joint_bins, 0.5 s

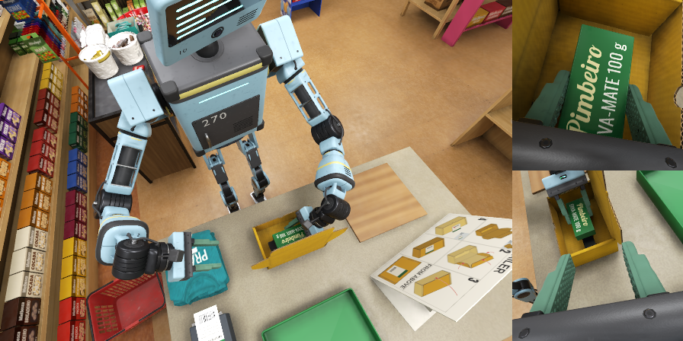R joints 59 44 -23 95 -85 83 -41, 526 -229 277, 22 76 -61, 96 -28 -1, 50. L joints 63 16 -51 65 -94 73 -68, 533 23 58, -9 -69 -72, -99 11 1, 57. Torso joints 494. Base. Camera 719 -142 951, -48 17 -86, 45 89 -8

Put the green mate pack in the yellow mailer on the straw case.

128 128 128 128 128 128 128 116 126 126 127 120 128 125 121 112 128 128 128 128
